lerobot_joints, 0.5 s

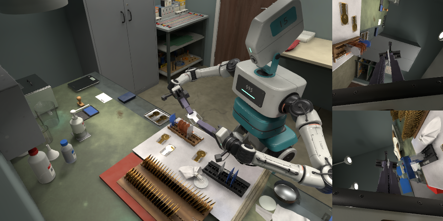R joints 50 52 -47 107 140 -44 49, 463 -33 246, 9 99 -4, -42 0 -91, 1. L joints 55 62 -54 113 144 -38 49, 462 63 245, 19 -98 -10, 42 -1 91, 16. Torso joints 251. Base. Camera 914 750 942, -30 -74 -60, -92 40 -3
{"right_j1.pos": 50.0, "right_j2.pos": 52.0, "right_j3.pos": -47.2, "right_j4.pos": 107.0, "right_j5.pos": 140.1, "right_j6.pos": -44.5, "right_j7.pos": 48.8, "right_grip.pos": 1, "left_j1.pos": 54.7, "left_j2.pos": 62.0, "left_j3.pos": -53.5, "left_j4.pos": 112.6, "left_j5.pos": 143.8, "left_j6.pos": -38.1, "left_j7.pos": 48.6, "left_grip.pos": 12, "t1.pos": 250.8, "forward.pos": 0.0, "left.pos": 0.0, "turn_left.pos": 0.0}

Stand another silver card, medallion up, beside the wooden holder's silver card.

{"right_j1.pos": 62.7, "right_j2.pos": 51.4, "right_j3.pos": -53.2, "right_j4.pos": 104.4, "right_j5.pos": 130.7, "right_j6.pos": -55.8, "right_j7.pos": 54.4, "right_grip.pos": 0, "left_j1.pos": 74.9, "left_j2.pos": 65.1, "left_j3.pos": -61.9, "left_j4.pos": 113.5, "left_j5.pos": 119.6, "left_j6.pos": -57.5, "left_j7.pos": 72.4, "left_grip.pos": 12, "t1.pos": 250.8, "forward.pos": 0.0, "left.pos": 0.0, "turn_left.pos": 0.0}
